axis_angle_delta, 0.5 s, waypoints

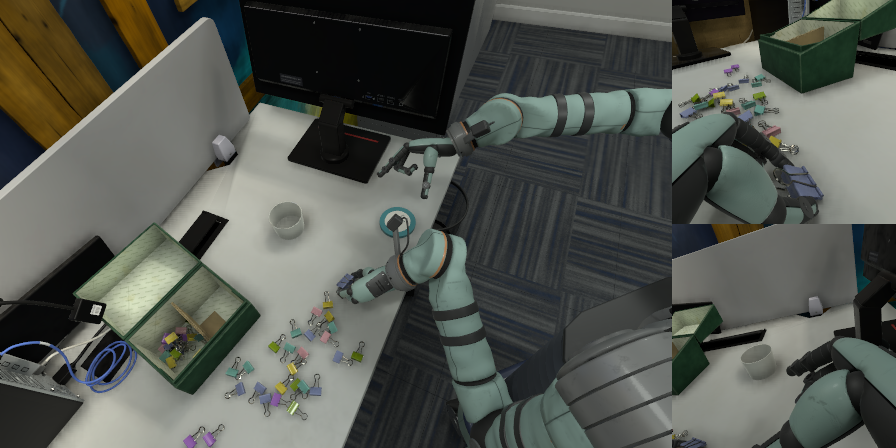R 518 245 128, -47 73 -50, 85 52 -4, 60, tips 12 -10 103, 12 87 104, 6 37 62. L 415 401 11, 57 29 -77, 44 -90 -2, 16, tips 15 -18 104, 13 -57 106, 6 -37 53. Camera 111 457 676, 55 -10 -83, -33 -94 -11

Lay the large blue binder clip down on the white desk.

right position: 0.0 0.0 0.0; rotation: -0.56 0.83 -0.04 0.1; thumb: 0.0 0.0 0.0; index: 0.0 0.2 0.0; middle: 0.0 0.0 0.0
left position: 0.1 0.1 -0.2; rotation: -0.83 0.31 -0.46 0.3; gripper: 4.0; thumb: -0.3 1.7 0.0; index: -0.1 -1.9 0.0; middle: 0.0 0.2 0.6
